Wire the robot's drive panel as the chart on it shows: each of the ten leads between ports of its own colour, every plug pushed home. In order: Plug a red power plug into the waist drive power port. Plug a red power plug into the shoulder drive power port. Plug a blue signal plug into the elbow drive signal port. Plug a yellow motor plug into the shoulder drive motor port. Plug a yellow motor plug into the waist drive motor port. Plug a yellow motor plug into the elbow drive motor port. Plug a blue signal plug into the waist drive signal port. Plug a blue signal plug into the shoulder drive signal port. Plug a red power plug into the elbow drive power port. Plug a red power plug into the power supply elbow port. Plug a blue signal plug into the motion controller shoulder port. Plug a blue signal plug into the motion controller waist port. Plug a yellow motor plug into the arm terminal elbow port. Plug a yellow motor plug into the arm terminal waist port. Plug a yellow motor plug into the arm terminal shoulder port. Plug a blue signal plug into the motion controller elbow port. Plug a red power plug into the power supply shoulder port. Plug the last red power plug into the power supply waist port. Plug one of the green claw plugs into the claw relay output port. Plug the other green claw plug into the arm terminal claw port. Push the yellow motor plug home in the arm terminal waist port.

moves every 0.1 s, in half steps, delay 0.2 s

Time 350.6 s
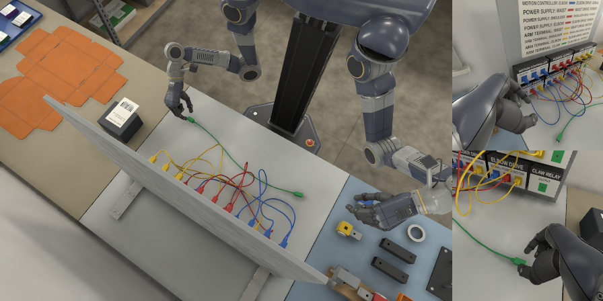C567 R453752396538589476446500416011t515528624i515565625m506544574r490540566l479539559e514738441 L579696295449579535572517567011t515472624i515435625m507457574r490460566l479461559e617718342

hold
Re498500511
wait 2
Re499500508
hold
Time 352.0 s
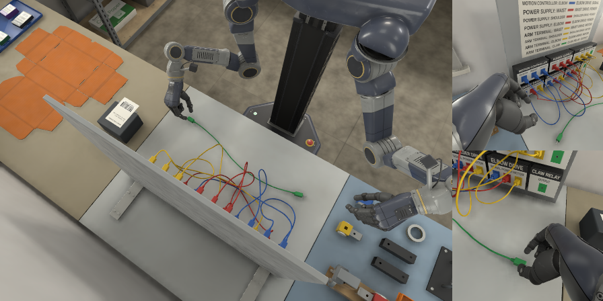C567 R453749396538589476446500416011t515528624i515565625m506544574r490540566l479539559e512738445 L579696295449579535572517567011t515472624i515435625m507457574r490460566l479461559e617718342

R569450457499494496500
R595482442497492494500e544494526
R604500436497492494500e554490541
R608506435497492494500e548488548
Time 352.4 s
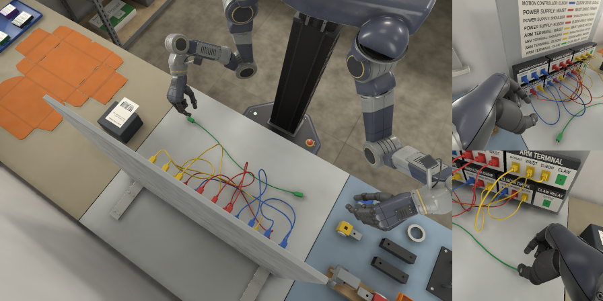C567 R465737388540588477449501414011t515528624i515565625m506544574r490540566l479539559e514738447 L579695295449579535572517567011t515472624i515435625m507457574r490460566l479461559e617718342

R606506436497494494500
R606508434497492496500
R606508434495492497500
R604508434495494495500
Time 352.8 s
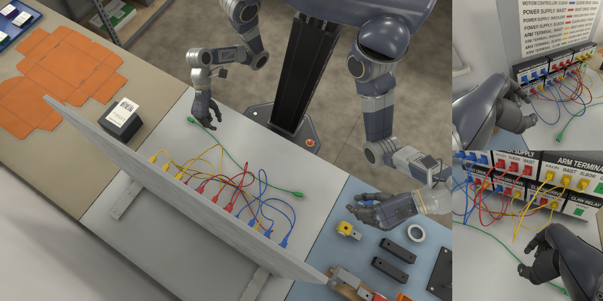C567 R489738374545587478454502411011t515528624i515565625m506544574r490540566l479539559e520736457 L579696295449579535572517567011t515472624i515435625m507457574r490460566l479461559e617718342

R604508434497494494500
R606506434497492494500
R606506434497492494500
R604508434497492496500
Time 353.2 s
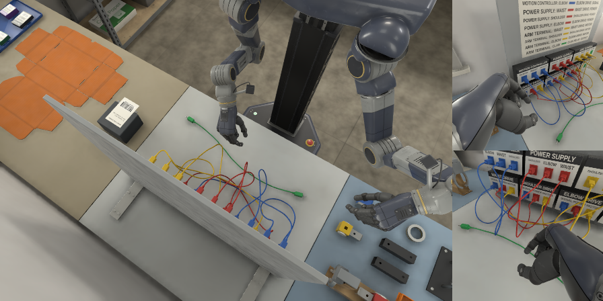C567 R513739359549584479460501409011t515528624i515565625m506544574r490540566l479539559e513737458 L579696295449579535572517567011t515472624i515435625m507457574r490460566l479461559e617718342

R603508432497492496500
R603508432495494495500
R603508432495494495500
R595510430497492496500
